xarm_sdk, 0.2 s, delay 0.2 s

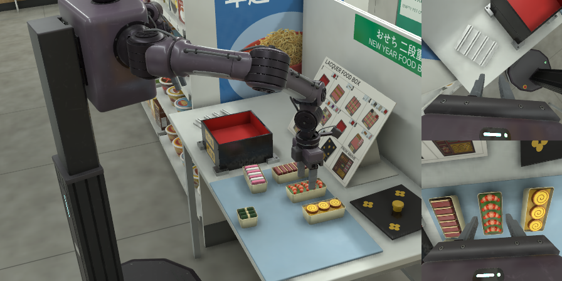R 478 -343 70, -1 0 -100, -19 -98 0, 62. L 374 289 177, 19 -27 -95, -82 -57 0, 31. Base. Camera -360 -1399 980, 39 78 -50, 88 -48 -6
right.set_servo_cartesian([477.7, -342.9, 69.8, 179.9, 0.3, -11.1])
right.set_gripper_position(478)
left.set_servo_cartesian([373.6, 289.0, 177.3, -180.0, -19.0, -55.2])
left.set_gripper_position(238)
base.move(0.0, 0.0, 0.0)

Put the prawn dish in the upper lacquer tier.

right.set_servo_cartesian([477.3, -343.2, 56.0, 179.9, 0.3, -11.1])
left.set_servo_cartesian([373.6, 289.2, 177.3, -180.0, -19.0, -55.2])
base.move(-0.1, -0.2, 0.0)
